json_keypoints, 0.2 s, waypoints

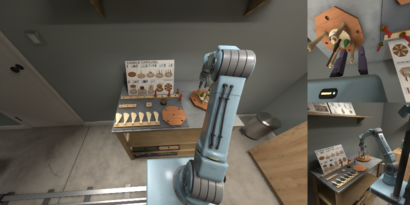R 596 -188 195, 0 0 -100, 0 100 0, 29. Base. Camera 20 181 661, 68 -3 -73, -5 -100 0
{"arm": {"points": [596.3, -188.3, 315.2, 595.8, -213.0, 195.2, 595.8, -163.9, 195.2]}, "base": [0.0, 0.0, 0.000]}

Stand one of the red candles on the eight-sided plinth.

{"arm": {"points": [616.8, -134.2, 315.2, 616.3, -158.9, 195.2, 616.3, -109.7, 195.2]}, "base": [0.0, -0.1, 0.000]}
